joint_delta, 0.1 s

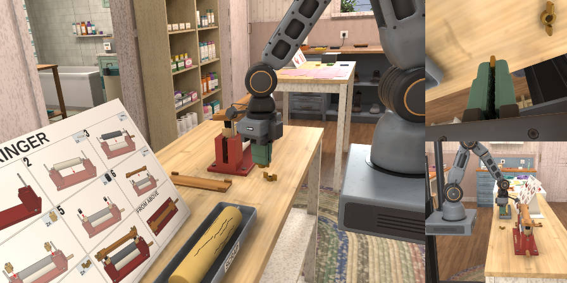R joints -16 12 134 0 34 31, 364 92 95, 0 0 -100, -27 -96 0, 4. Torso joints 480. Base. Camera 145 838 420, 40 -85 -34, -91 -40 -6

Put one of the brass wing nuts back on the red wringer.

R532451456497595472496
